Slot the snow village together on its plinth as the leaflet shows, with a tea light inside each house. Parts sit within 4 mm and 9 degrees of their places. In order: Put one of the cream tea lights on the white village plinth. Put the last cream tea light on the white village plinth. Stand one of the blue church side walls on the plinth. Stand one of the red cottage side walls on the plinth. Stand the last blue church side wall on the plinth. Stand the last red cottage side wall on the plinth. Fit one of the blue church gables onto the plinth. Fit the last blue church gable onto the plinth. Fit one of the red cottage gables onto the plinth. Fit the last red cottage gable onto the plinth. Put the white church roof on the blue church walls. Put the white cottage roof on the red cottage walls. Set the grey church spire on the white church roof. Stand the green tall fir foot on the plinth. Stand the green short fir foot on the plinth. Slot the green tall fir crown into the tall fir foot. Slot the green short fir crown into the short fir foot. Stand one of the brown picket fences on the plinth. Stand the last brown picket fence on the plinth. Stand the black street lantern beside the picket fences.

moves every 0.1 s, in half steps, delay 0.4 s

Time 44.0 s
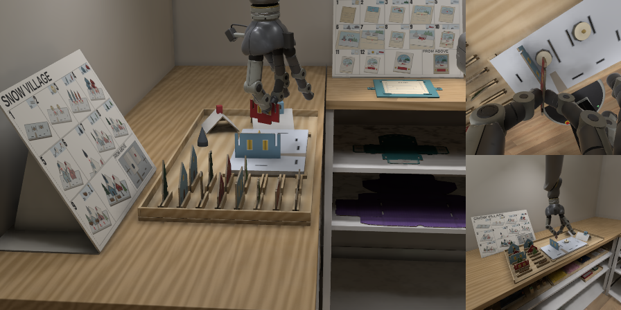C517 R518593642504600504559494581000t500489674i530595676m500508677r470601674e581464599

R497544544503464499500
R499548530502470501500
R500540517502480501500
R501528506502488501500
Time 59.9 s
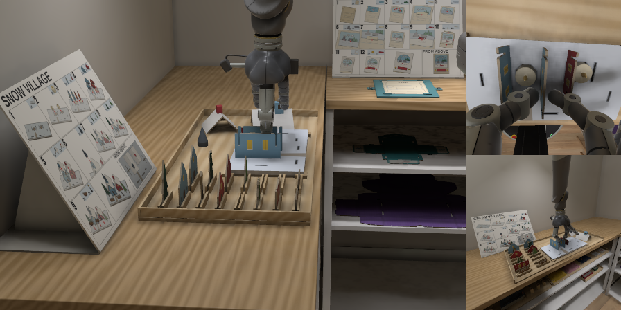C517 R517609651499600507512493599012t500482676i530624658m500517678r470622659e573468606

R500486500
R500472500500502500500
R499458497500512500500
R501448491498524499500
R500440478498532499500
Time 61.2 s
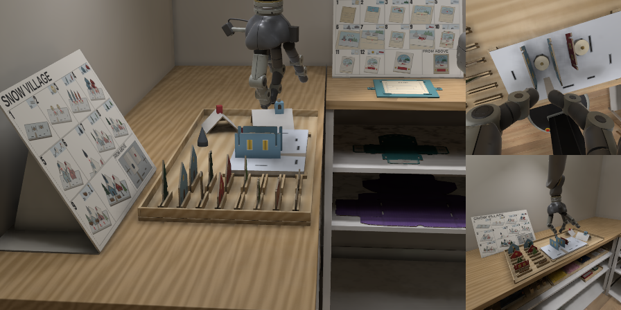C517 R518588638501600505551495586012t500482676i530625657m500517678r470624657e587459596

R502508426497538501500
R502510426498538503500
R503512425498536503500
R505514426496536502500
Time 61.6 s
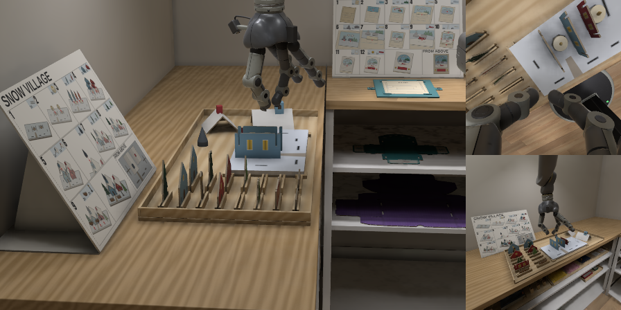C517 R518587621501600502573498568012t500482676i530625657m500517678r470624657e592460588

R504516427497538501500
R502520429499538502500
R502526429498536503500
R503534432498536503500e513530456
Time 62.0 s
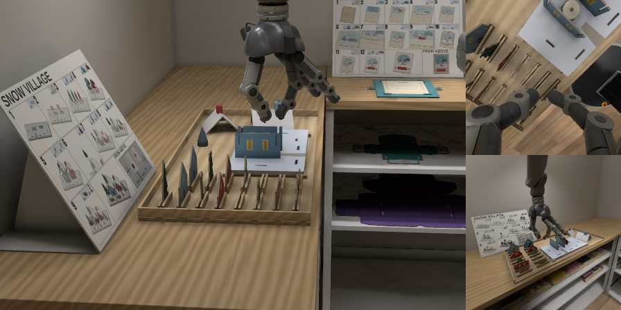C517 R519590605500600501590500544012t500482676i530625657m500517678r470624657e596462580

R503540439498536503500
R501546452501534503500
R501548467501530503500
R500540483499520502500
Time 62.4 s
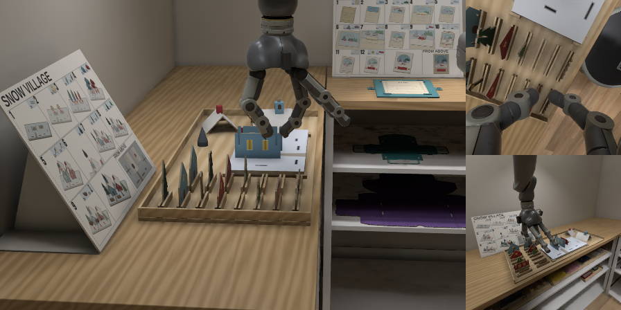C517 R519595589498600500599502516012t500482676i530625657m500517678r470624657e599468571

R501526496499512502500
R502514501
hold
hold
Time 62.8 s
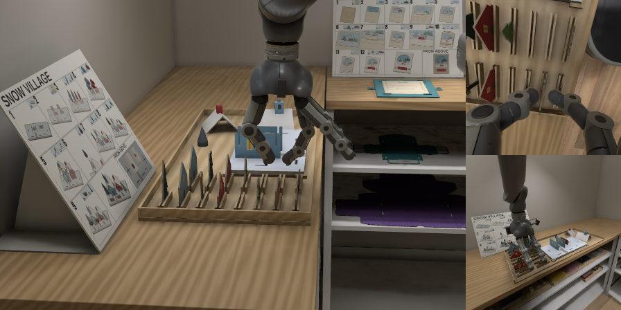C517 R520605579497600501600503492012t500482676i530625657m500517678r470624657e598475564

hold
R500506500t500502499m500498499
R500514500t500506498i500496504m500491497r500496503
R500522500t500502499i500499500m500497499r500500501
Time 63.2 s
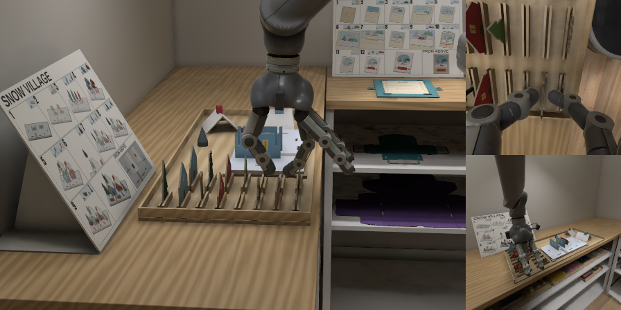C517 R520607579496600501599504488012t500482676i530625657m500517678r470624657e598476564

R500526500t500507498i500496504m500490497r500496504
R500522500t500498501i500502498m500504502r500503498
R500514500t500502499i500499500m500497499r500499501
R499508502t500496502i500502498m500506503r500502498
Ri500505496m500504502
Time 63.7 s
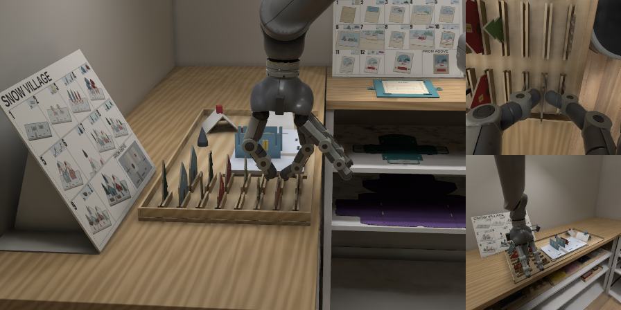C517 R520611579496600501599504488004t500485675i530622659m500512676r470622659e596478563

R500500500t500497502i500505496m500504502
Rt500499500i500504497m500501500
Rt500504500m500495500
Rt500506500
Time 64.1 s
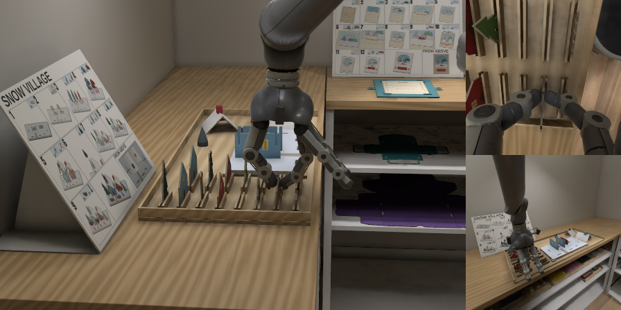C517 R520614579496600501599504488005t500485675i530620661m500513677r470623659e595480563

Rt500505500m500495500
Rt500505500m500495500
Rt500505498i500499501m500491496
Rt500515492i500494505m500475486r500494505
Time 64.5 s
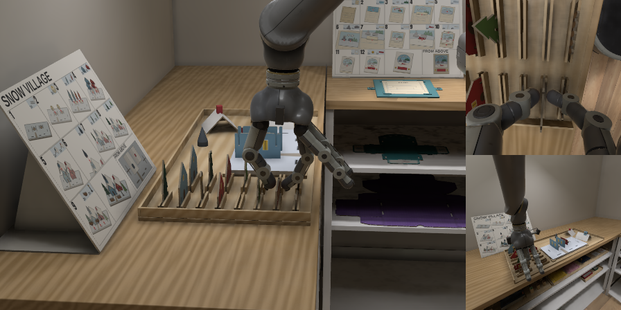C517 R520614579496600501599504488005t500484676i530624657m500513678r470624657e595480563

Rt500525486i500493506m500461475r500493506
Rt500527484i500492506m500459472r500493506
R500498500t500527484i500492506m500459472r500492506
R499488502i500492506r500492506
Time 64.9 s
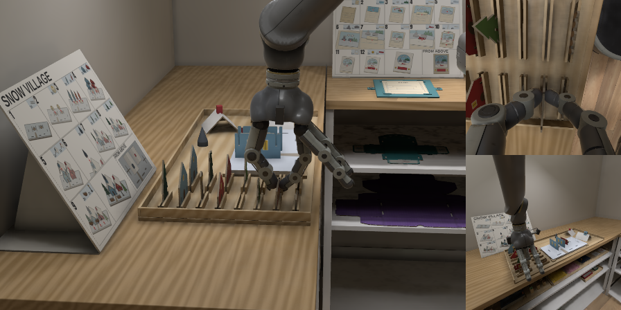C517 R520614579496600501599504488000t500488676i530624657m500510678r470624657e595480563

R499474502t500526485i500492505m500459473r500492506
R498458506499494502500i500492505r500492505
R497448515498484499500i500492505r500492505
R497442539499476497500i500492505
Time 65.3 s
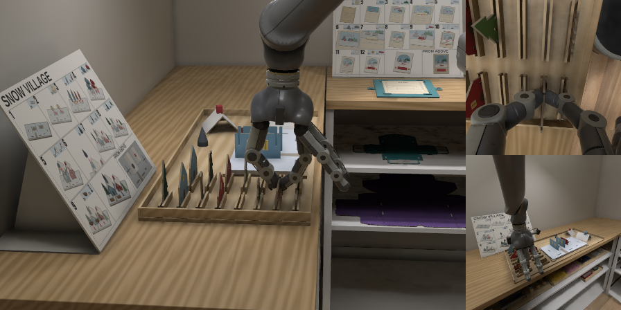C517 R520614579496600501599504488000t500490675i530615665m500509677r470615665e595479563

R493440560501470498500i500492505r500494503
R490446578499464497500i500492504r500495503
R489454587499464497500
R489462594501464498500r500496502
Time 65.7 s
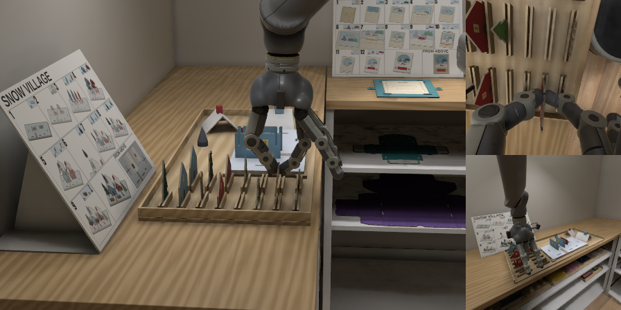C517 R519604582496600500600504496000t500490675i530605671m500509677r470605671e598472567

R489466594501464498500i500498501r500498501
R489468594502464497500
R486472595502464497500r500499500
R488474596501464498500
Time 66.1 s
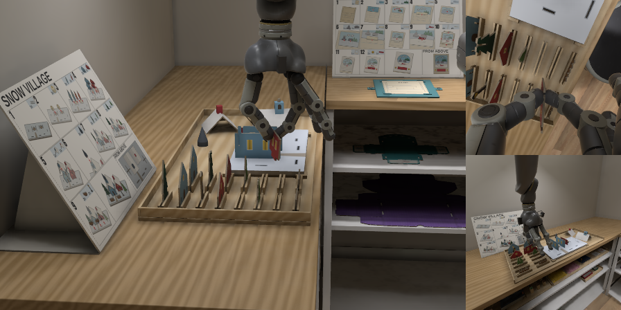C517 R517593599498600499597502523000t500490675i530596676m500509677r470600674e595464579

R489476597501464498500
R489480597501464498500r500497501
R487484597501464498500
R487490597503464499500
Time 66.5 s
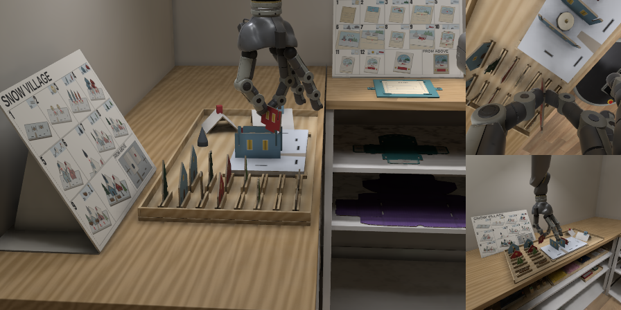C517 R515586620500600500587500549000t500490675i530595676m500509677r470598675e589461590

R488496599503464499500
R489506597503464499500
R489518597503464499500
R488536591503464499500
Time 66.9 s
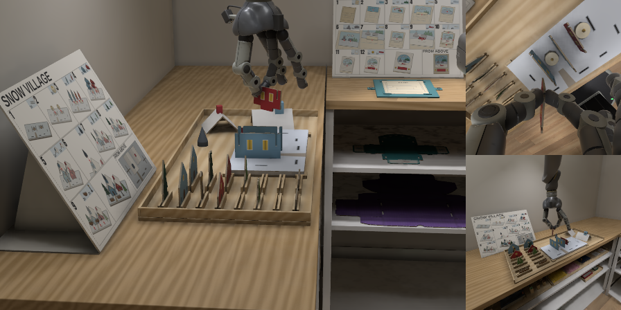C517 R512582642501600500570499572000t500490675i530595676m500509677r470595676e583461601

R489552580503464499500
R493568560503464499500
R495578543502466501500
R499574523503472502500
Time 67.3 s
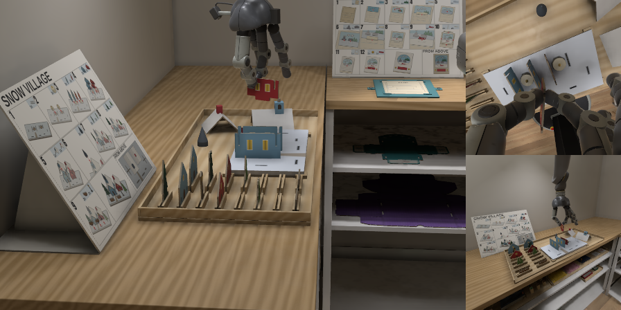C517 R510585663502600502547497588000t500490675i530595676m500509677r470595676e574465612

R500562510503478502500
R502544501502486501500
R500528500502492501500
R498516499
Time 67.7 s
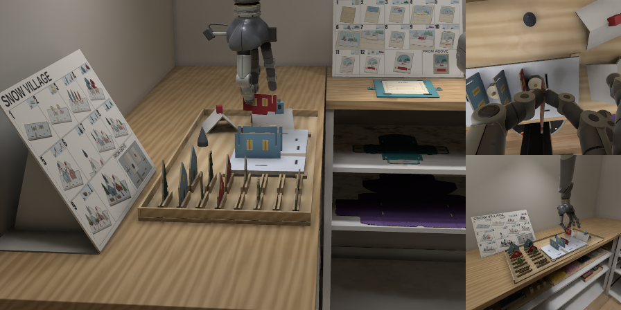C517 R508600676502600503522496598000t500490675i530595676m500509677r470595676e566473620

hold
hold
hold
R501502498503500499500
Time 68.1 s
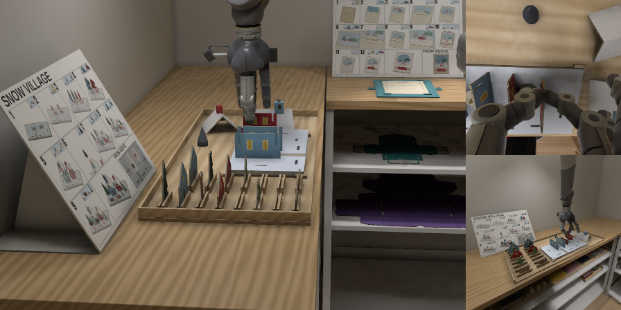C517 R508609676501600505512495599000t500490675i530595676m500509677r470595676e563477621

R501506498506500499500
R501508498
R500508500
R502508501
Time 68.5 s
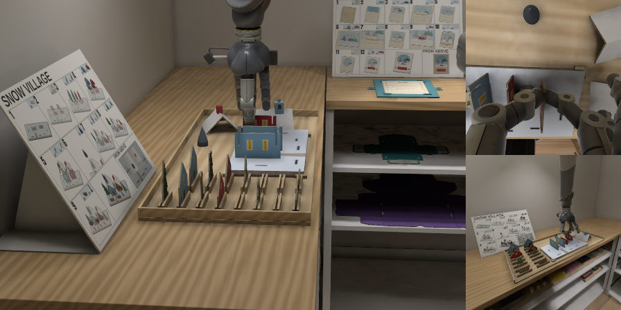C517 R508609676501600506512494599000t500490675i530595676m500509677r470595676e563477620

R500508500
R501510498
R503510499
R502506501
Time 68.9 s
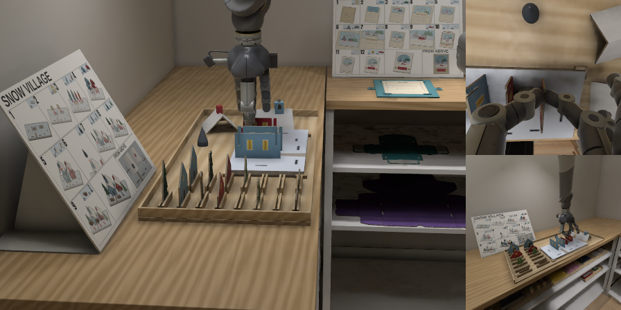C517 R508611676501600507512493599000t500490675i530595676m500509677r470595676e562478619

R500502500
hold
hold
Rt500514494m500477489
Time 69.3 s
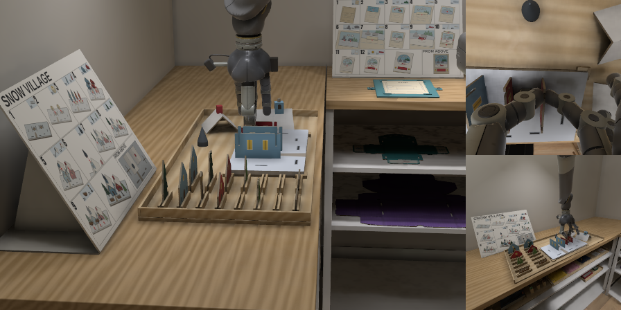C517 R509613676501600507512493599000t500490675i530595676m500509677r470595676e562479619

Rt500499500m500499500
R500500500t500498500m500501500
R500500500t500497500m500502500
Rt500497499m500503499
Rt500495500i500508496m500505500r500509496
Rt500495500i500517491m500505500r500519490
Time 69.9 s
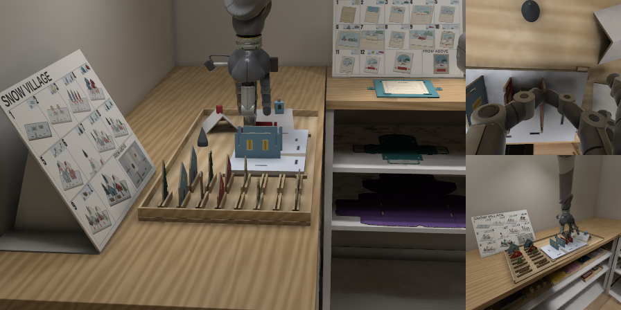C517 R509613676501600507512492599000t500488675i530595676m500511678r470595676e562479619

Rt500496501i500523486r500520489
Ri500519487r500515490
Rr500509493
Ri500507494
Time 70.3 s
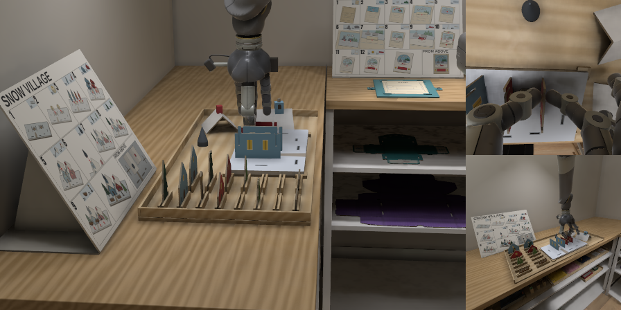C517 R509613676501600507512493599008t500483675i530602673m500515678r470603673e562479619

Ri500505496r500506495
hold
Rr500505496
Ri500501499r500505496
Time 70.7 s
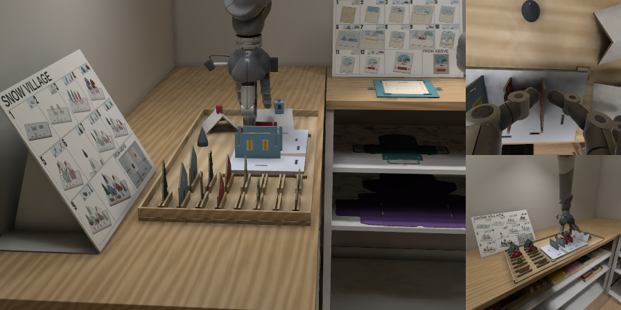C517 R509613676501600507512492599012t500482676i530621660m500517678r470616664e562479619

Rr500505496
hold
hold
R500486500
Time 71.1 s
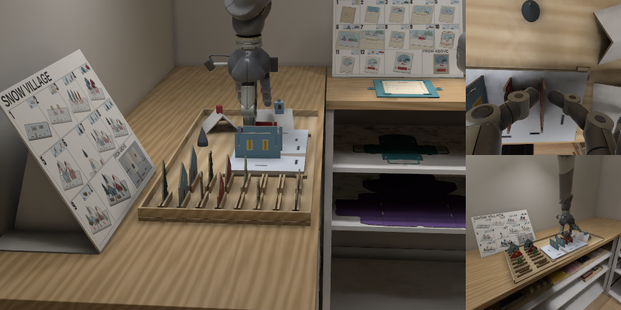C517 R509613676501600507512493599012t500482676i530623658m500517678r470621660e562479619

R500474500500502500500r500501499
R497460493500512500500
R494450484498522499500
R485446468497530501500
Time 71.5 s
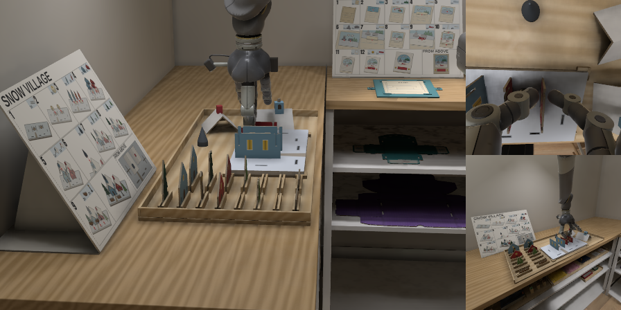C517 R508612676501600507512493599012t500482676i530623658m500517678r470624658e562478619

R480452455497536501500
R475460444498538499500
R474468439498538499500
R474474436499538502500
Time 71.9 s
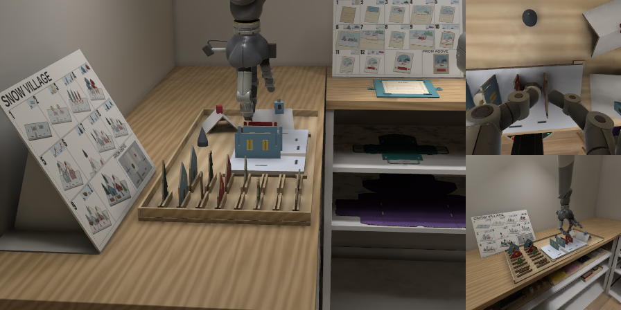C517 R507602672502600506527494596012t500482676i530623658m500517678r470625657e566474616

R472478435499536502500
R472480435497536501500
R470484434497538501500
R470486434497538501500
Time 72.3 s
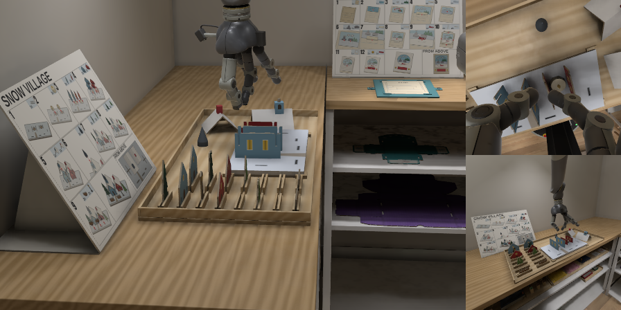C517 R501594659502600505554495584012t500482676i530623658m500517678r470625657e568473608

R471486432499538502500
R473488433499538502500
R471490432499536502500
R471492432499536502500
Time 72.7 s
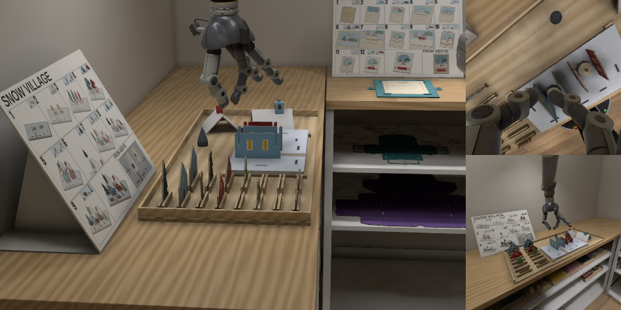C517 R495590644503600503576496565012t500482676i530623658m500517678r470625657e569474601

R471494432497538501500
R471498432499538502500
R471504432499536502500
R472510430498536503500
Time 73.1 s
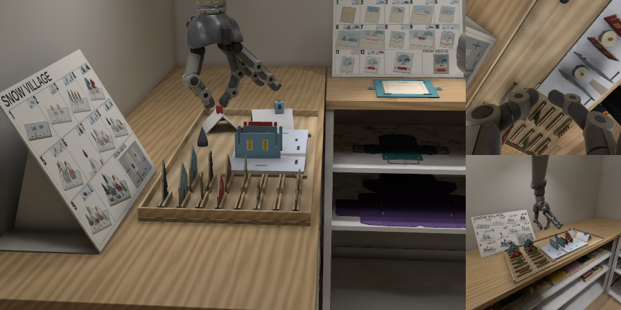C517 R489588630502600502591497541012t500482676i530623658m500517678r470625657e570477594

R474518436499538502500
R477530448499536502500
R483542464501530503500
R492538483501520503500
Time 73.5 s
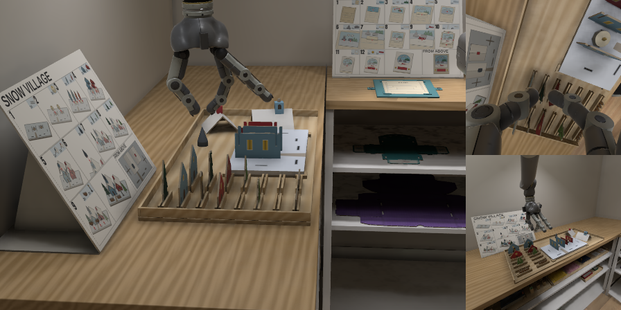C517 R482588614501600500599499513012t500482676i530623658m500517678r470625657e569482589

R497526493499510502500
R500512500
hold
R500500500
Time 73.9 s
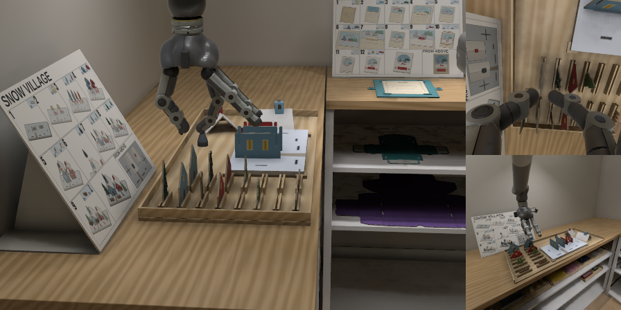C517 R479596606500600501599500490012t500482676i530623658m500517678r470625657e567489585

hold
hold
R502506501500502500500t500503499i500501499m500494498r500498501
R502514501t500501500m500498500r500500499
R500522500t500505499i500500499m500493498r500498501
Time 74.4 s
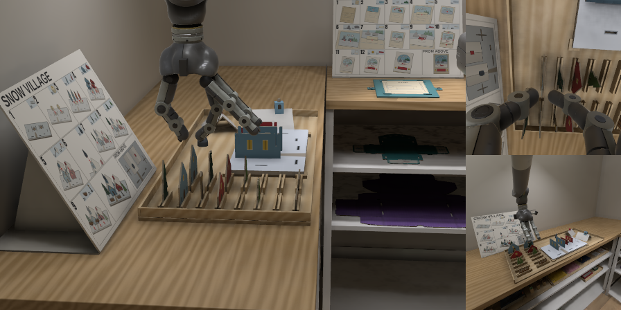C517 R478598605500600500599500489012t500482676i530623658m500517678r470625657e567490585

R500524500t500499501i500502498m500502501r500502499
R500520500t500500501i500504496m500502501r500501500
R500514500i500503497
R500508500i500505496
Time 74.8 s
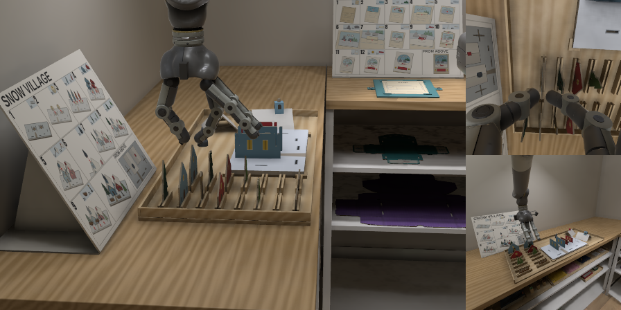C517 R479601606500600500599500488007t500483675i530622659m500513677r470623657e566491584

hold
hold
hold
Rt500506500i500502498m500495500
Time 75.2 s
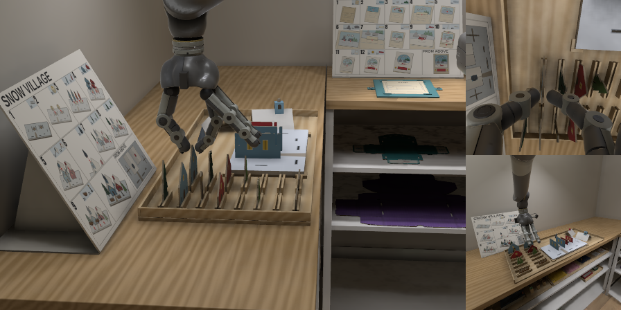C517 R479604606500600500599500488008t500483676i530621661m500515678r470624657e565493584

hold
Rt500506500m500495500
Rt500505500m500495500
R500494500t500510495i500500499m500484493r500498502
R500484500t500520489i500497502m500469482r500495505
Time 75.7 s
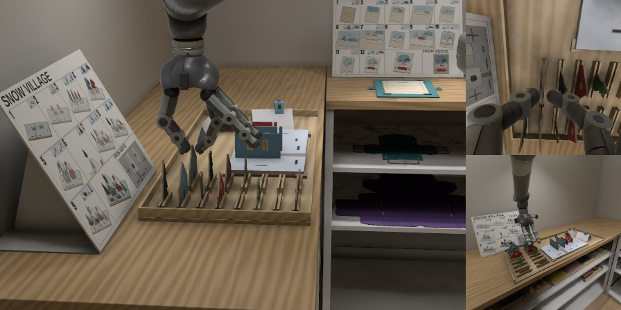C517 R479604606500600500599500488005t500485676i530623659m500513678r470624657e565493584

R502468504t500528483i500494505m500458471r500493506
R505454511i500494505r500492507
R515448527499498497500t500528484i500495504m500458472r500492506
R528448548t500527484i500496503r500492506
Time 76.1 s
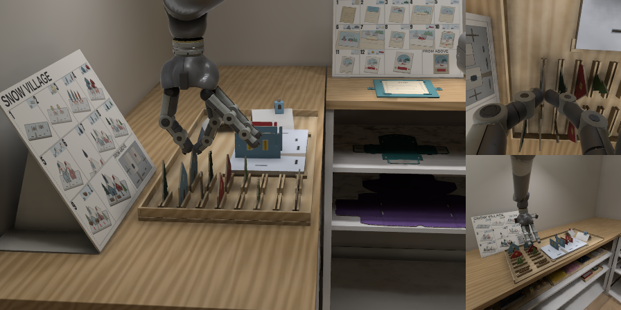C517 R479603606500600500599500488000t500489676i530620661m500510678r470624658e566492584

R539450568501500496500i500496503r500493505
R545456576499502494500
R547462583499502494500
R548466586499500494500
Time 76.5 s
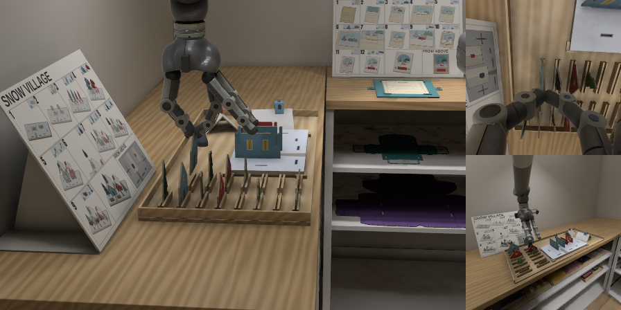C517 R481593610501600500599499488000t500490675i530612667m500509678r470613667e569485587

R548472582
R546480578501500496500
R539494568502500494500
R530510555501500496500e492502512
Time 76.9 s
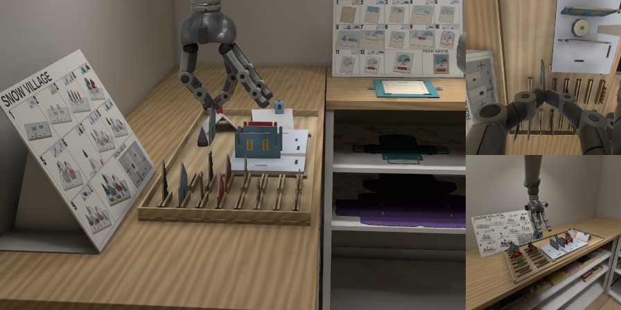C517 R491584627504600499599496488000t500490675i530609670m500509678r470606671e573475593

R521520536
R510522514499500497500
R502516504
hold
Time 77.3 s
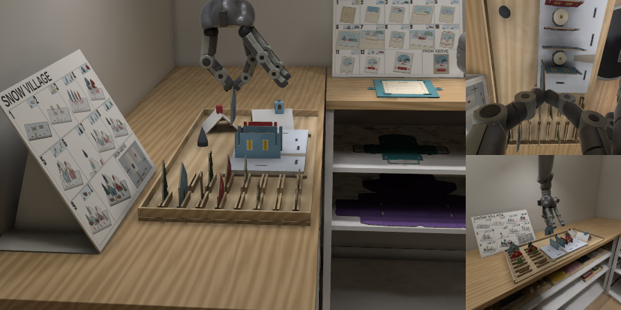C517 R500581643507600499599493488000t500490675i530609670m500509678r470606671e573472597

hold
hold
R498504499502500501500
R496510499
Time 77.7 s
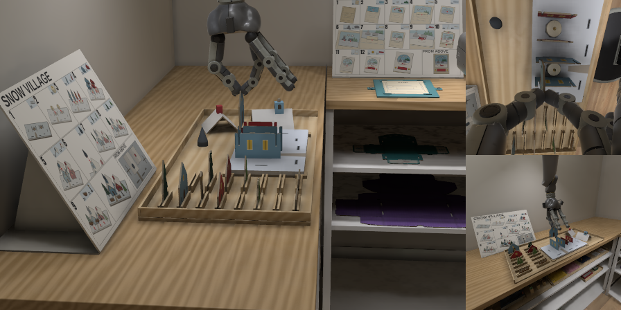C517 R502585646508600498599492488000t500490675i530609670m500509678r470606671e571473598

R497512501
R499514502
R500520500
R500524500
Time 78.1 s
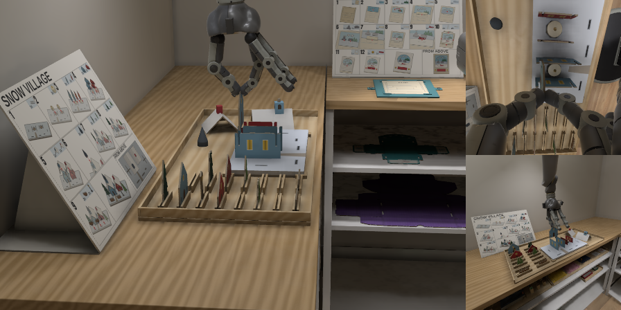C517 R502586646508600499599492488000t500490675i530609670m500509678r470606671e571474598

R500524500
R500524500
R500520500
R500516500
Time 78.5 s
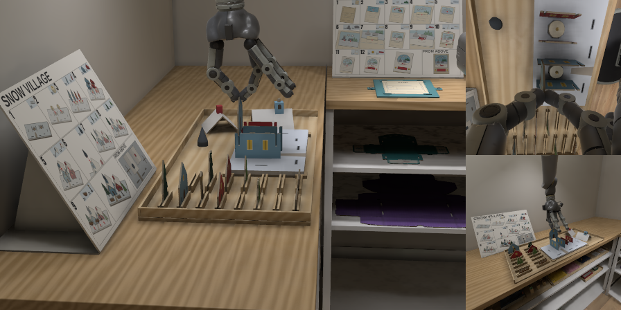C517 R502590646508600499599492488000t500490675i530609670m500509678r470606671e569476597

R500518500
R500522500
R500524500
R500522500
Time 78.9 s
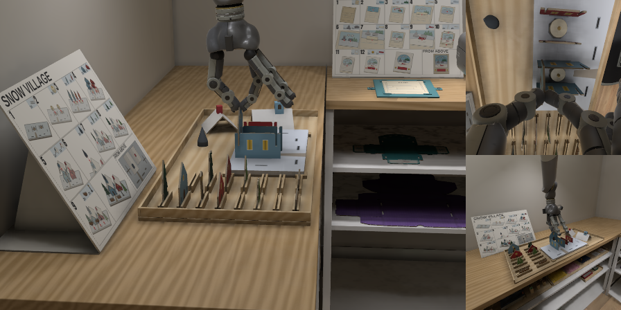C517 R502594646508600499599492488000t500490675i530609670m500509678r470606671e568478597

R500516500
R500508500
R500504500
hold
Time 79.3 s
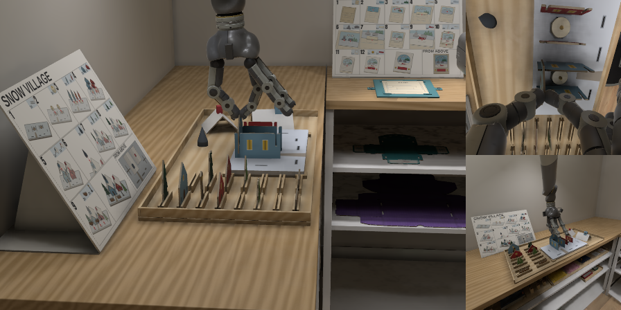C517 R502599646508600499599492488000t500490675i530609670m500509678r470606671e566481597

hold
Rt500514493m500476488r500501499
R502500501t500499500m500499500r500501500
Rt500498500m500501500r500501500
